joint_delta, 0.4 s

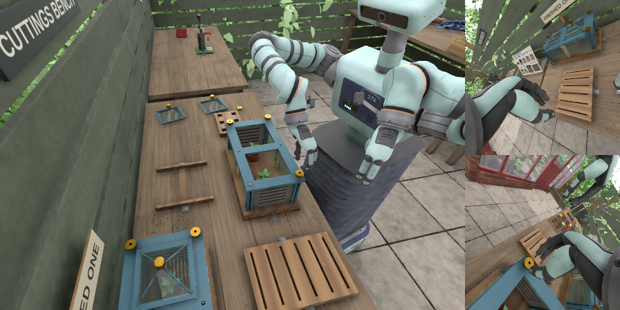R joints 115 37 -82 93 -85 57 158, 459 109 210, 4 -1 -100, 9 100 0, 23, tips 13 22 104, 20 57 105, 6 56 105. L joints 129 88 -87 131 130 -122 142, 429 261 293, 0 0 -100, -82 -57 0, 17, tips 13 -24 105, 20 -54 105, 5 -54 105. Torso joints 196. Base. Camera 846 443 690, -32 -65 -69, -89 45 -1

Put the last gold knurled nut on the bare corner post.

R484650520630519521473514t500493500i500506500m500507500 L500500500500500500500500t500500500i500500500m500500500 B500500500
